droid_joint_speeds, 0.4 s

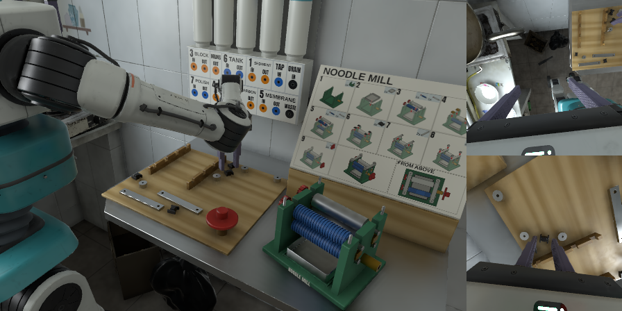R joints 58 30 -59 69 -120 92 158, 556 -242 46, 0 0 -100, -79 61 0, 38. L joints 132 55 -95 116 -54 105 -115, 331 230 406, 0 0 -100, 0 -100 0, 128. Torso joints 401. Base. Camera -250 -695 578, 77 42 -47, 49 -87 2

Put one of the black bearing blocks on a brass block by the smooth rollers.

[-0.04, -0.02, -0.01, -0.06, -0.03, -0.07, -0.01, 0.70, 0.00, 0.00, 0.00, 0.00, 0.00, 0.00, 0.00, 0.00, 0.000, 0.000, 0.000, 0.000]
